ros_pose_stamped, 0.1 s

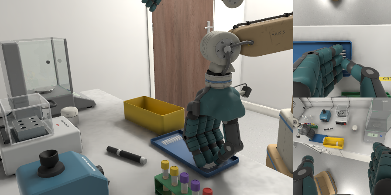R 673 -14 465, 24 63 -73, 84 -51 -16, 156, tips 0 -96 181, 43 93 184, 14 93 184, -14 93 184, -43 93 184. L 467 582 34, 0 0 -100, -71 71 0, 0, tips 0 10 179, 43 -9 182, 14 -9 182, -14 -9 182, -43 -9 182. Camera 503 1193 366, 21 -94 -28, -98 -20 -5
right_pose: {position: {x: 0.6733, y: -0.0144, z: 0.4645}, orientation: {x: -0.825, y: -0.432, z: -0.274, w: 0.241}}
right_gripper: {position: 0.1564}
right_thumb: {thumb_x: 0.0000, thumb_y: -0.0958, thumb_z: 0.1806}
right_index: {index_x: 0.0427, index_y: 0.0928, index_z: 0.1837}
right_middle: {middle_x: 0.0142, middle_y: 0.0928, middle_z: 0.1837}
right_ring: {ring_x: -0.0142, ring_y: 0.0928, ring_z: 0.1837}
right_little: {little_x: -0.0427, little_y: 0.0928, little_z: 0.1837}
left_pose: {position: {x: 0.4671, y: 0.5821, z: 0.0338}, orientation: {x: -0.382, y: 0.924, z: 0.000, w: 0.002}}
left_gripper: {position: 0.0000}
left_thumb: {thumb_x: 0.0000, thumb_y: 0.0103, thumb_z: 0.1786}
left_index: {index_x: 0.0427, index_y: -0.0091, index_z: 0.1824}
left_middle: {middle_x: 0.0142, middle_y: -0.0091, middle_z: 0.1824}
left_ring: {ring_x: -0.0142, ring_y: -0.0091, ring_z: 0.1824}
left_little: {little_x: -0.0427, little_y: -0.0090, little_z: 0.1824}

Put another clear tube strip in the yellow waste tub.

right_pose: {position: {x: 0.6737, y: -0.0144, z: 0.4644}, orientation: {x: -0.825, y: -0.431, z: -0.274, w: 0.241}}
left_pose: {position: {x: 0.4670, y: 0.5816, z: 0.0463}, orientation: {x: -0.383, y: 0.924, z: 0.000, w: 0.001}}
left_gripper: {position: 0.0002}
left_thumb: {thumb_x: 0.0000, thumb_y: -0.0008, thumb_z: 0.1734}
left_index: {index_x: 0.0427, index_y: -0.0056, index_z: 0.1810}
left_middle: {middle_x: 0.0142, middle_y: -0.0052, middle_z: 0.1812}
left_ring: {ring_x: -0.0142, ring_y: -0.0052, ring_z: 0.1812}
left_little: {little_x: -0.0427, little_y: -0.0056, little_z: 0.1810}
